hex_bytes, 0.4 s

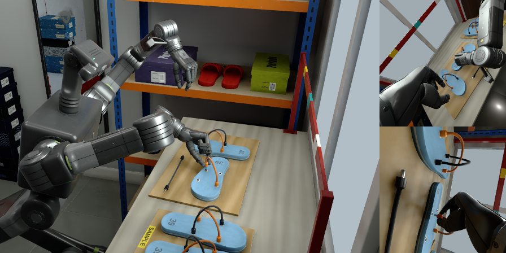R 75 705 1109, 38 61 -69, 88 -1 48, 1, tips 15 36 125, 16 59 126, 7 45 63, -10 43 56, -22 42 51. L -10 511 1338, 1 100 0, -76 1 65, 10, tips 15 -29 125, 15 -64 125, 6 -44 74, -10 -40 66, -21 -39 59. Base. Camera 766, 1 45 89, 100 -3 0

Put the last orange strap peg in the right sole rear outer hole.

82D80781E8147AE7E2FFF8008008008008008008008008008008008008008008007FC7FD802800800800E54800800800800800800800800800800800800800800800800800800
